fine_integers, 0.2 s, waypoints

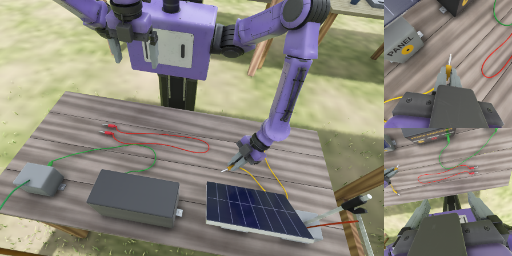R 357 -31 422, 0 0 -100, 0 -100 0, 94. L 452 323 83, 31 -45 -84, -82 -57 0, 12. Base. Camera 823 177 772, -60 -4 -80, -16 99 6
35729,-3138,42163,-31403,25,2,9400,45232,32327,8302,24658,-12875,7267,1245,0,0,0

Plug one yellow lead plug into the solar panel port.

35720,-3122,42161,-31397,27,-2,9400,45609,32459,7986,26080,-10707,7691,128,16,0,-2
